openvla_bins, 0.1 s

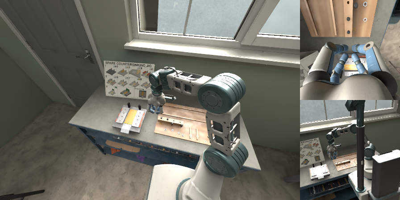R 38 66 741, 0 67 74, -85 38 -35, 21, tips 0 -20 158, 20 0 157, 0 20 157, -20 0 157. Base. Camera 728, 0 -67 -74

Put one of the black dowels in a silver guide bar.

137 131 130 128 128 128 34 128 128 128 128 128 128 128 128 128 128 128 128 128 128 128
